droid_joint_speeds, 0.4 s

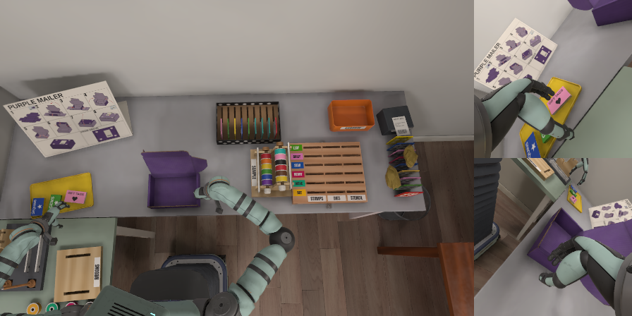R joints 62 56 -50 104 113 -84 -3, 476 -143 907, -2 -15 -99, 15 98 -15, 26, tips 13 20 104, 17 59 105, 3 58 105. L joints -27 96 17 115 89 -40 27, 408 447 906, 0 0 -100, -99 17 0, 70, tips 12 2 104, 18 -80 105, 3 -80 106. Torso joints 229. Base. Camera 276 -281 2206, 27 0 -96, -2 -100 -1

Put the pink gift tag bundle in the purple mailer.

[0.00, 0.00, 0.00, 0.00, 0.00, 0.00, 0.00, 0.67, 0.000, 0.000, 0.000, 0.000, 0.000, 0.000, 0.000, 0.000, 0.000, -0.08, -0.08, 0.11, -0.02, -0.03, -0.07, 0.06, 0.13, 0.000, 0.000, 0.000, 0.000, 0.000, 0.000, 0.000, 0.000, 0.000, 0.000, 0.000, 0.000, 0.000]
